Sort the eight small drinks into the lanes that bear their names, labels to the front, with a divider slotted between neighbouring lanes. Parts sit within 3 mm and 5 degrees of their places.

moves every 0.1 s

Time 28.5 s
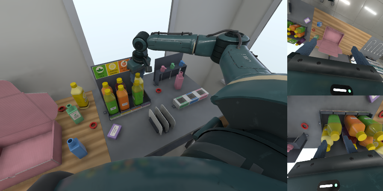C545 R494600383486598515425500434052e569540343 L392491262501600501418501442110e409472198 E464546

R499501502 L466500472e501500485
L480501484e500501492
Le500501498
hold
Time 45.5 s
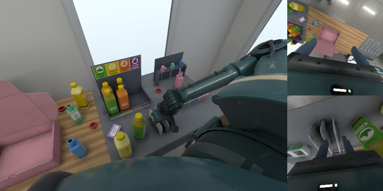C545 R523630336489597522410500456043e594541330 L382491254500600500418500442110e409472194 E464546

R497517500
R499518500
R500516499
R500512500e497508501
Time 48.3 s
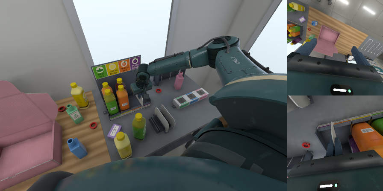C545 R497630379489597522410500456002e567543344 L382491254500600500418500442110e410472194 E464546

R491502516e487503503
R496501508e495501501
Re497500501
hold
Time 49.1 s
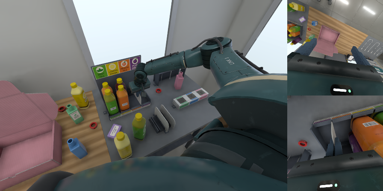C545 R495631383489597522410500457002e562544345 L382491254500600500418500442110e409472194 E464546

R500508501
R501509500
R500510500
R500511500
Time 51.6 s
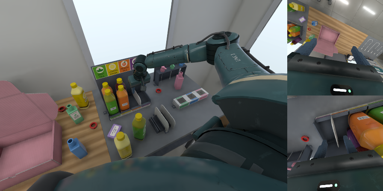C545 R494618383489597522410499457052e565540345 L382491254500600500418500442110e409472194 E464546

R494447502501505500500
R489456503502510500500
R481470504503515501500
R473482506505522501500
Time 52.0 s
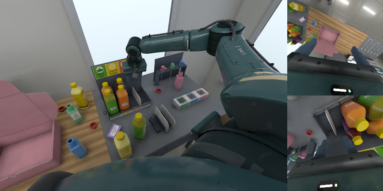C545 R488601385492596528403500474052e563533345 L382491254500600500418500442110e409472194 E464546

R467491507506527501500
R465497508506529500500
R468500507506527500500e451498501
R472500505506524500500
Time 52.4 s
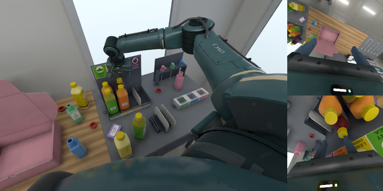C545 R474598388506593537401500516052e543531347 L382490254500600500418500442110e410471194 E464546

R479499504505519499500
R486500502503512499500
R492500502502507500500
hold
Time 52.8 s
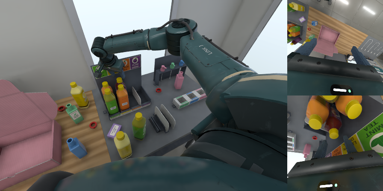C545 R468598389513591539405500533052e531532346 L382490254500600500418500442110e410472195 E464546

hold
hold
R502508500
R503516501
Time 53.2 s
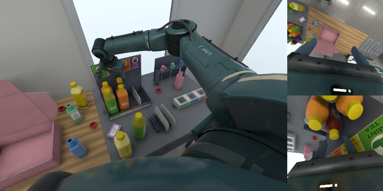C545 R469600389513591539405500532052e531533346 L382490254500600500418500442110e410472195 E464546

R503518501
R501516500
R500509500
R500503500
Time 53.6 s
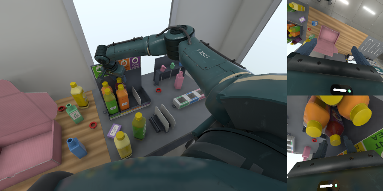C545 R469606389513591539405500532052e531536346 L382490254500600500418500442110e410472195 E464546

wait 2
R500500500500500500460
R500500500500500500460
R500500500500500500460
R500500500500500500460
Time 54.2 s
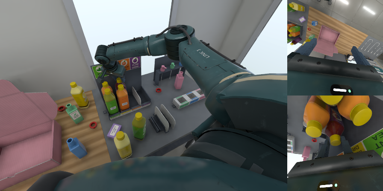C545 R469606390513591539405500532037e531536346 L382490254500600500418500442110e410472195 E464546

hold
hold
R500495500
R500487500
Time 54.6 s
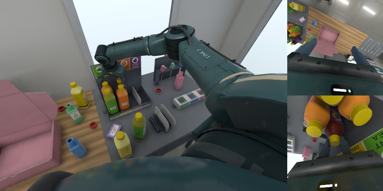C545 R470606389513591539405500532032e531536346 L382490254500600500418500442110e410472195 E464546

R499473501
R499459500e503478500
R499446499e505472499
R500440500e505472498
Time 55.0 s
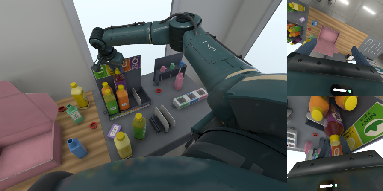C545 R469590389513591539405500532032e532529346 L382491255500600500418500442110e410472194 E464546

R500439500e503474497
R500437501e501472495
R502442500501496500500
R506450500501491500500
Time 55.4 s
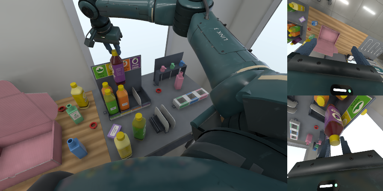C545 R470562389512591539404500528032e534518344 L382491254500600500418500442110e410472194 E464546

R511462500500485500500
R516477500500479500500
R520488500500473500500
R522495499500471500500e543503500
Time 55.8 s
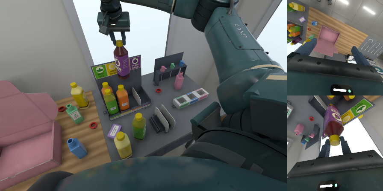C545 R478553389498591541400500493032e547515344 L382491254500600500418500442110e409472194 E464546

R522498499500470500500e542505498
R522498498500469500500e541508496
R522498498500469500500e537510495
R522498498500469500500e535510493
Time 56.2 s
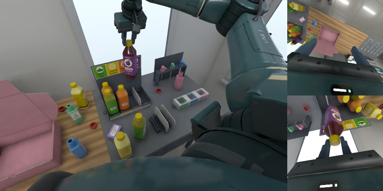C545 R487553389479591535414500449032e565518342 L382491254500600500418500442110e409472194 E464546

R523499497500469500500
R524499497500469500500
R522499499500471500500
R519498502500472500500
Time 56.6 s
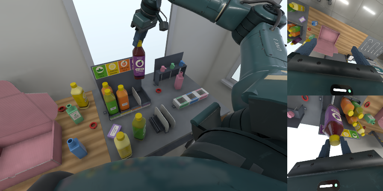C545 R497553388465591522446499416032e577523339 L382491254500600500418500442110e409472194 E464546

R512499507501477500500
R503498515501484500500
R495502521500491499500
R489509523
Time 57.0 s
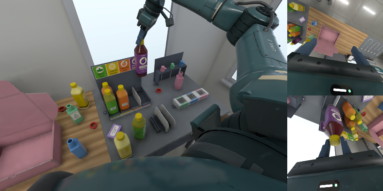C545 R498554394462591514464500407032e575524340 L382491254500600500418500442110e409472194 E464546

R490523520501499500500e486505506
R493540514e493509504
R497549507
R499549502
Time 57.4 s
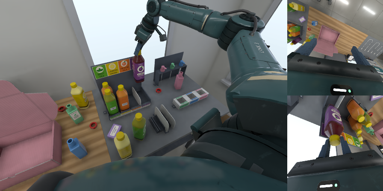C545 R495573401462591515465500406032e571528342 L382491254500600500418500442110e409472194 E464546

R501541500
R501528499
R500514499
R500504499
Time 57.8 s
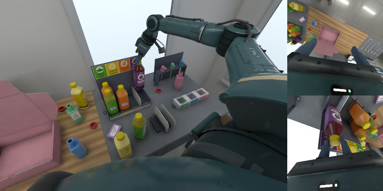C545 R495584401462591515465500406032e571534342 L382491254500600500418500442110e409472194 E464546

hold
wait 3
R500497499
hold
R501497499
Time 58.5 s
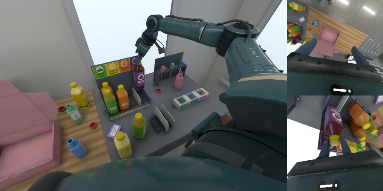C545 R495584401462591515465500406032e571534342 L382491254500600500418500442110e410472194 E464546

hold
hold
hold
R498504499501499500500
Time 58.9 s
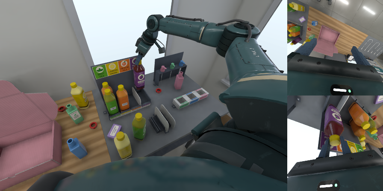C545 R495584401462591515465500406032e572534342 L382491254500600500418500442110e409472194 E464546

R496510499
R498520499
R500526500e498507501
R501531500e499508500
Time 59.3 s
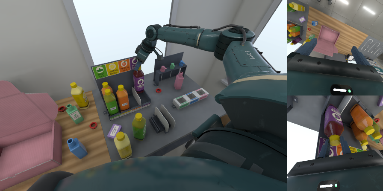C545 R494593401462591515466501406032e571537343 L382491254500600500418500442110e410472194 E464546

R500530499e498509500
R501525499e497509501
R500517500e498506500
R500511499e499504500
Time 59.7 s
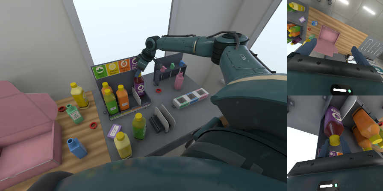C545 R494605401462591515466501406032e569540343 L382491254500600500418500442110e409472194 E464546

R500507499e499502500
hold
hold
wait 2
R501497500
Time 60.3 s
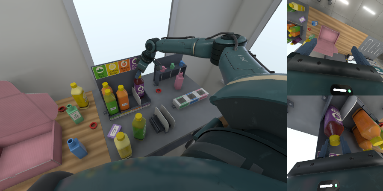C545 R494607401462591515466501406032e569541343 L382492254500600500418500442110e409472194 E464546

R501494500
R500494500501499501500
R499497500
R500501499
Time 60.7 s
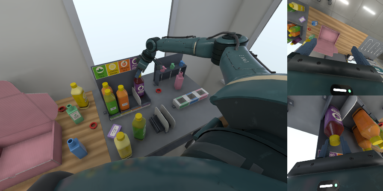C545 R494606401461591515467501406032e570541343 L382491254500600500418500442110e409472194 E464546

R500501500
R500500500
hold
hold
hold
